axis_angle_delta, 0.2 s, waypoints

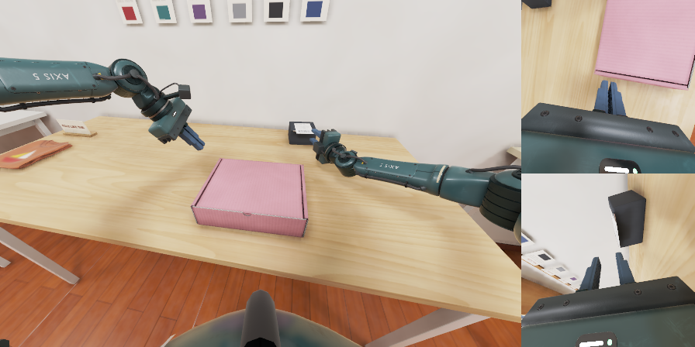R 741 -209 886, 97 24 -3, -3 1 -100, 28. L 566 179 943, 24 -47 -85, -93 16 -34, 3. Base. Head 0 38. Camera 116 0 1188, 79 0 -62, 0 -100 0

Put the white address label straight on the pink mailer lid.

right position: 0.2 -0.8 -0.6; rotation: -0.25 0.36 -0.90 2.7
left position: 0.0 0.0 0.0; gripper: 0.7
base: 0.0 0.0 0.0
head: 0.0 0.2
